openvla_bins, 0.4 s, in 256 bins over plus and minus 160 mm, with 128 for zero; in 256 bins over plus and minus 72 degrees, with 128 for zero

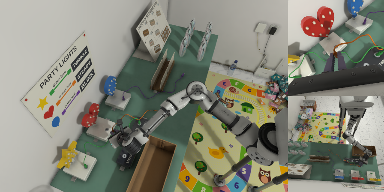R -157 190 1068, -47 -8 88, 79 -48 38, 11. Base. Camera 1105, 0 -59 -80

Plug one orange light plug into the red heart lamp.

120 137 140 130 128 128 1 128 128 128
